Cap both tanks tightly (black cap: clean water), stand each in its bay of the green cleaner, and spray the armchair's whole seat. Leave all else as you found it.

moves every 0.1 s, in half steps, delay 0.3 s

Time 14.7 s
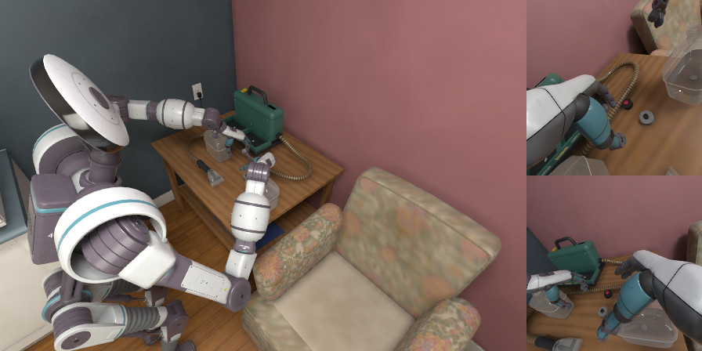C543 R492710503453565560580502560119t521486652i530630654m506630654e476741365 L470737546501600501403501476065t522485653i530399655m506399655e333665542

R481508564504498503500e537464529 L523536476498516501500
R488504539e527474515 L514518485
R494502517e521482504 L507510492499504498500
R500500504e511490499
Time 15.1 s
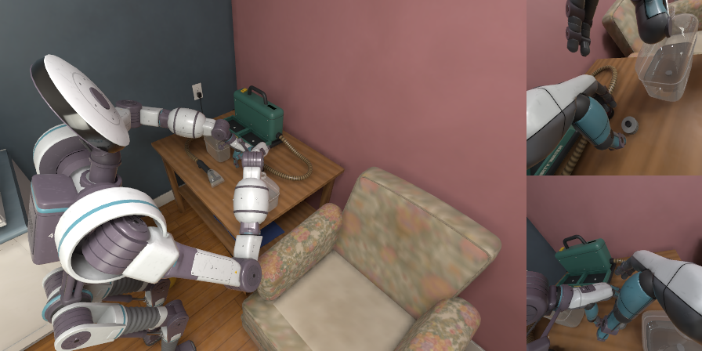C543 R486712522451563561579501562119t521486652i530630654m506630654e484734372 L478748538499600500400499494065t522485653i530399655m506399655e341670542

Re503498498
R500500500
hold
R500500500 L500502500
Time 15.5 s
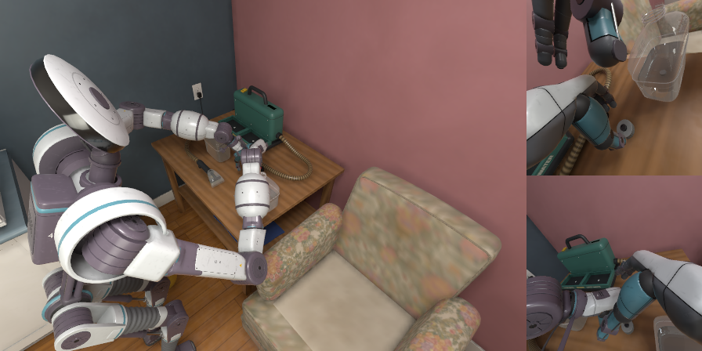C543 R484713528451562561578501562119t521486652i530630654m506630654e488730374 L480751536500600500400500498065t522485653i530399655m506399655e343671542

L499518498
L498536497
L496550497
L497550499
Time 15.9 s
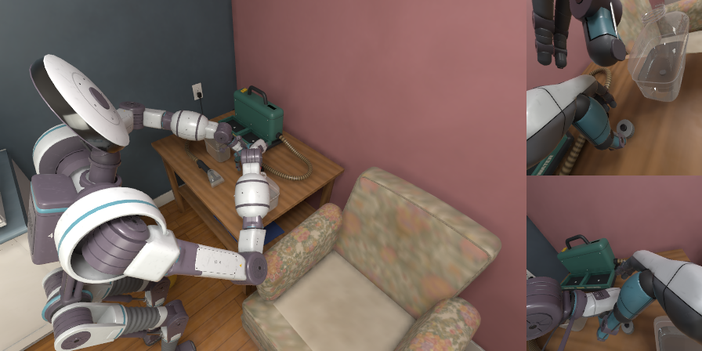C543 R484713528451562561578501562119t521486652i530630654m506630654e488730374 L480752536500600500400500498065t522485653i530399655m506399655e343671542

L499544498
L500536500
L500524500
L500514500
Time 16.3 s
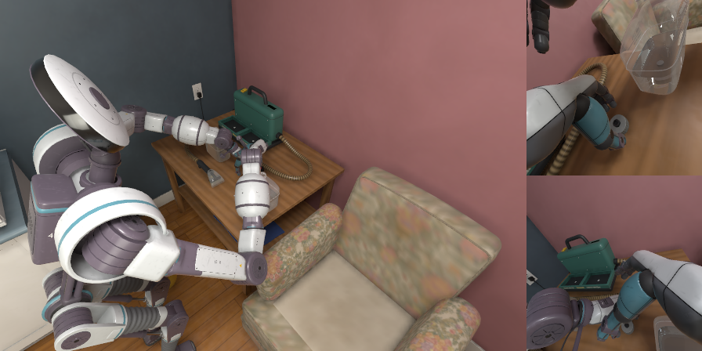C543 R484713528451562561578501562119t521486652i530630654m506630654e488730374 L479761536500600499400500498065t522485653i530399655m506399655e344675541

hold
hold
hold
Lt500498500i500502500m500502500
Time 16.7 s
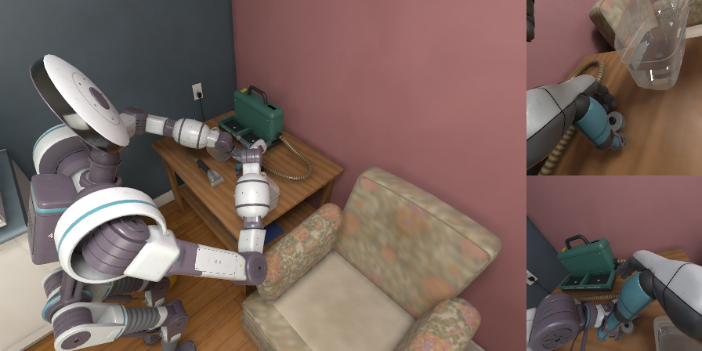C543 R484713528451562561578501562119t521486652i530630654m506630654e488730374 L479766536500600500400500498065t522485653i530399655m506399655e345678540

Lt500495500i500505500m500505500
Li500505500m500505500
Lt500496500i500505500m500505500
Lt500496500i500506500m500505500
Lt499496500i500506500m500505500
Lt499496500i500506500m500505500
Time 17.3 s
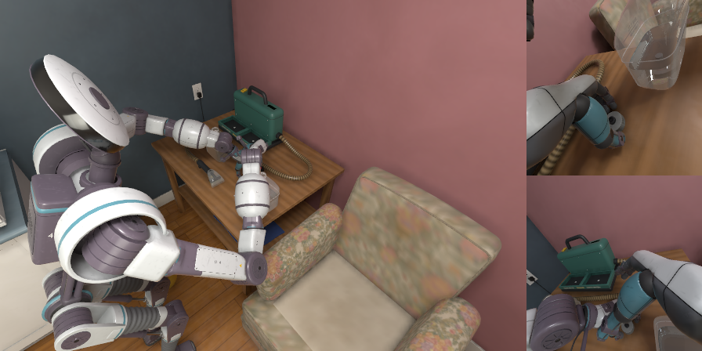C543 R484713528451562561578501562119t521486652i530630654m506630654e488730374 L479766536500600500400500498056t522481653i530404655m506404655e345678540

Lt500496500i500506500m500505500
Lt500496500i500506500m500505500
Lt500495500i500506500m500505500
Lt500500499i500501500m500505500
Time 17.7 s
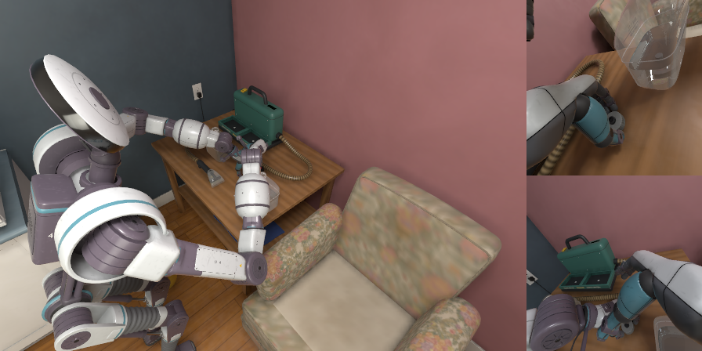C543 R484713528451562561578501562119t521486652i530630654m506630654e488730374 L479766536500600500400500498045t521477653i530412655m506410654e345678540

Lt501486497i500509497m500504498
Lt502471493i500518494m500507497
Lt504461489i500524492m500510496
L500498500m500511496
L500488500t504462488i499525492m501512496
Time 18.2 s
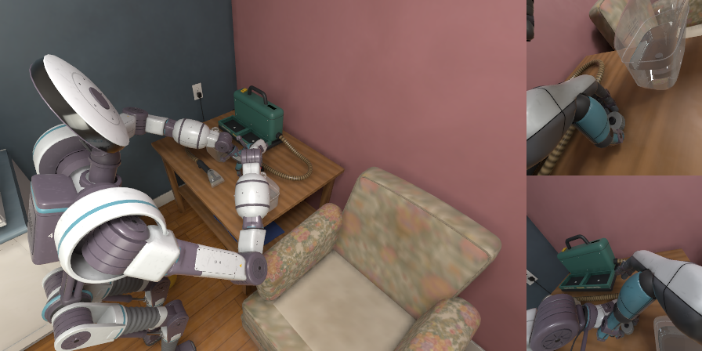C543 R484713528451562561578501562119t521486652i530630654m506630654e488730374 L479766536500600500400500498039t521476653i530416655m506415655e345678540

L498470501500496500500
L488442511500486500500e479472507
L474418524501472502500e464462509
L462400538500456500500e447458507
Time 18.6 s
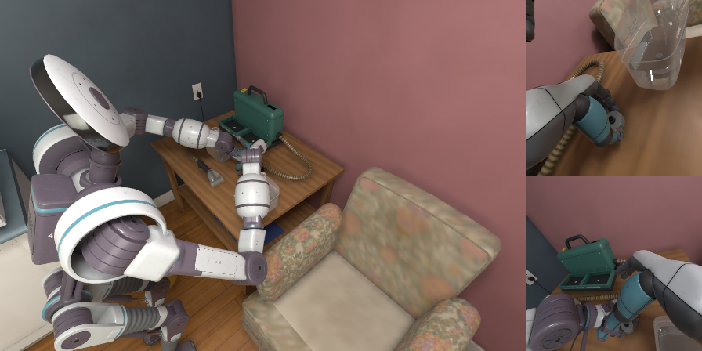C543 R484713528451562561578501562119t521486652i530630654m506630654e488730374 L479765536500600500400500498036t521473653i531417654m506415654e344678540

L449400545500444500500e440462504
L445398549500438500500e446462503
L445398549501436502500e453464501
L446396551501436502500e466464501
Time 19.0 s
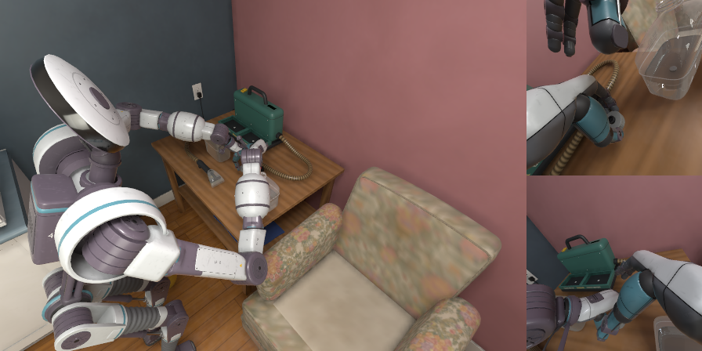C543 R484713528451562561578501562119t521486652i530630654m506630654e488730374 L475750540500600500402500479036t521473653i531416655m506415654e337671542

R499502503 L446398551501436502500e476464502
R487508514 L444404552501436502500
R470516533e503492521 L439414555499436503500
R448528562e496486541 L434430562499436503500
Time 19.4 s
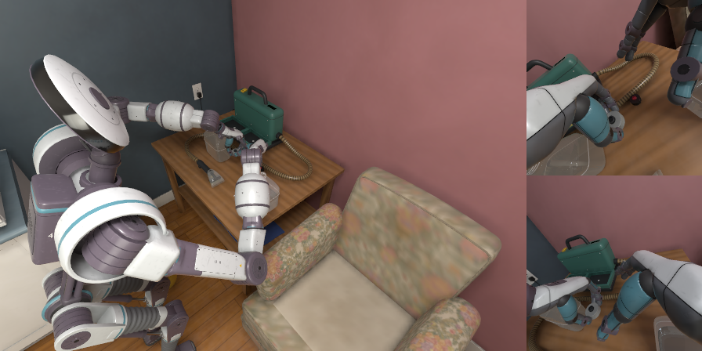C543 R484713528451562561578501562119t521486652i530630654m506630654e488730374 L463728551501600500421500438036t521473653i531416655m506415654e326663542

R433540584500502500500e470496565 L428450568500436504500
R419548596e444508580 L420474575500438504500
R417548597e432510582 L413492579499438503500
R420546594e430506579 L413502579501440502500
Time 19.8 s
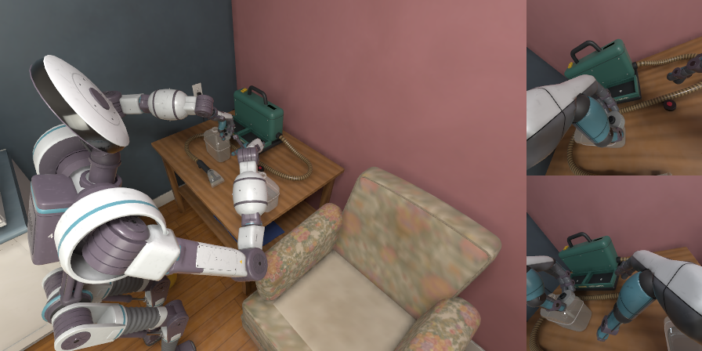C543 R479716534451562561578501562119t521486652i530630654m506630654e488728379 L451710562501600500457500410036t521473653i531416655m506415654e322657542

R425542586e449492572 L418508574502444503500
R439534571e484474557 L435510560500454504500
R457526554e510464542 L452510545499466503500
R475516533e517468527 L472506527499480503500
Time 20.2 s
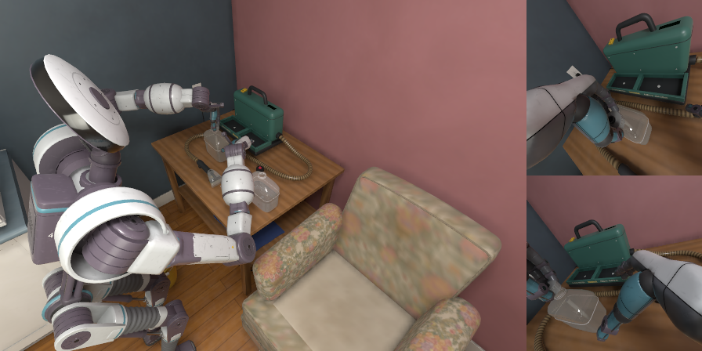C543 R462726554450562561578501562119t521486652i530630654m506630654e476729395 L433706578501600500501500400036t521473653i531416655m506415654e317655541

R486510515e514480513 L485504513501490502500
Re507490505 L495500503501496502500
R500500500
hold
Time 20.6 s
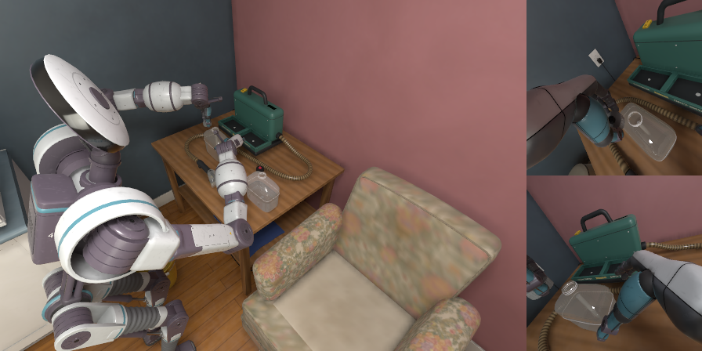C543 R452732566451562562579501562119t521486652i530630654m506630654e476722406 L422708588500600500527500404036t521473653i531416655m506415654e315654541

hold
R491510512e506488510
R482518524e510476522
R473526534e506470531
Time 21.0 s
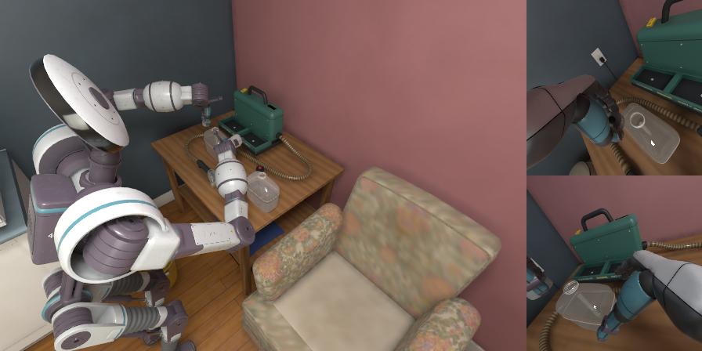C543 R452732567451562562579501561119t521486652i530630654m506630654e476722406 L422708588500600500528500404036t521473653i531416655m506415654e316654541

R472530536e501470534
R475528533e500470532
R481524527499500503500e502470529
R482520521e505470525 Lt505463489
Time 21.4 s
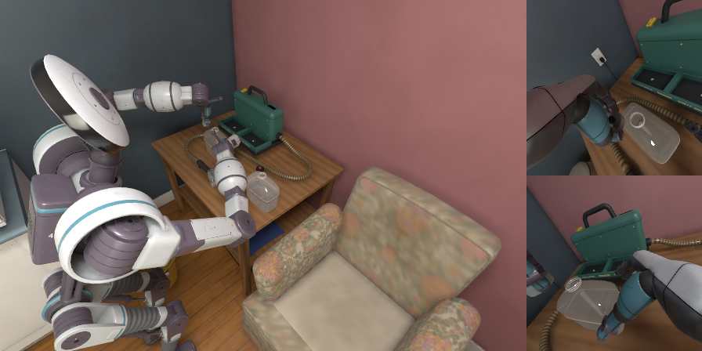C543 R448736572451562562579501561119t521486652i530630654m506630654e477718410 L422708588500600500528500404036t521473653i531416655m506415654e316655541

R483520519500500500500e505472525
R487518517e501476522
R487516514e496482518
R492510511e499484514
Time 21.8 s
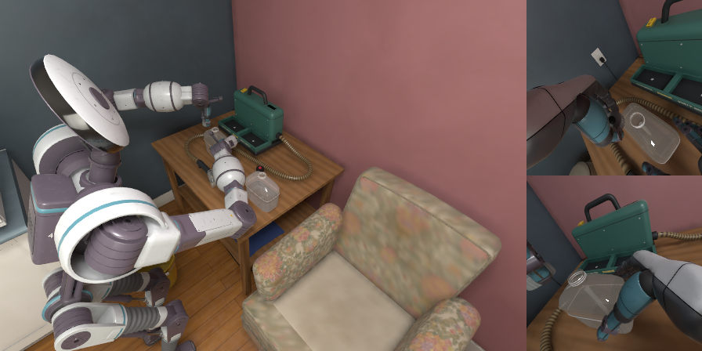C543 R444741577450561562579502561119t521486652i530630654m506630654e478712416 L422708588500600500528500404036t522473653i531417655m506415654e316655541

R494506506e504486511 L500502500
Re506490506
hold
hold
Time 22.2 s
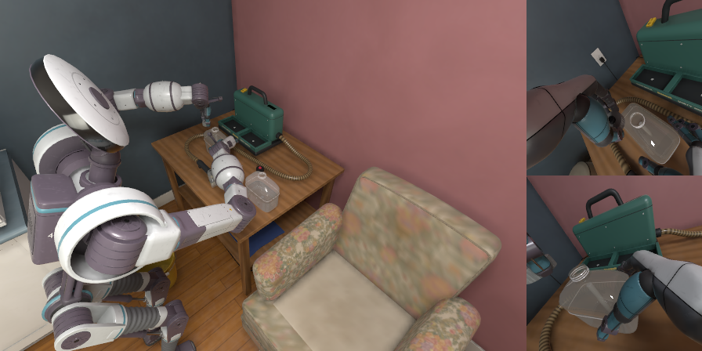C543 R441744580451561562579502561119t521486652i530630654m506630654e477708420 L422708589500600500528500404036t522473653i531416655m506415654e316655541

R500500500
Rt500502501i500499501m500498500
Rt500505501i500495501m500495500
Rt500504501i500495501m500495500
Rt500505501i500501500m500495500
Rt500502500m500495500
